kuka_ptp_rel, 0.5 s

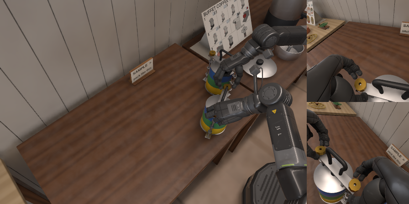R joints 94 9 -79 60 90 -59 23, 610 83 191, -20 28 -94, 84 54 -2, 39, tips 15 20 124, 24 74 126, 6 74 126, -10 40 66, -22 39 59. L joints 96 47 -83 104 52 -87 107, 583 228 192, 24 -25 -94, -70 -71 0, 39, tips 15 -20 124, 23 -74 126, 7 -73 126, -10 -41 65, -22 -39 59. Torso joints 246. Base. Camera 507 728 883, 35 -47 -81, -81 -58 -1

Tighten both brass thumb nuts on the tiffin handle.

R: PTP_REL {A1 0.87, A2 -11.89, A3 6.08, A4 -28.59, A5 14.64, A6 -13.86, A7 -40.65}
R: GRIP(38.8)
L: PTP_REL {A1 1.05, A2 -9.01, A3 -1.81, A4 -6.10, A5 0.23, A6 -16.10, A7 20.47}
L: GRIP(38.6)
